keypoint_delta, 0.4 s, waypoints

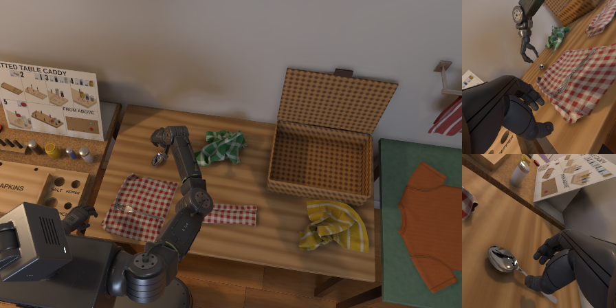R -271 1358 723, 2 100 4, -85 0 52, 28, tips 13 19 104, 17 60 106, 4 60 105, -10 60 102, -23 62 92. L -498 1344 413, 14 96 23, -52 27 -81, 29, tips 13 -18 104, 18 -60 105, 3 -60 106, -10 -60 103, -23 -62 92. Base. Camera 1420, 1 89 45, 100 -1 0

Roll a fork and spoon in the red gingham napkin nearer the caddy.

R502549510499500489490501492t500500500i500500500m500500500r500500500l500500500 L500500500502499504497501497t500500500i500500500m500500500r500500500l500500500 B500500500
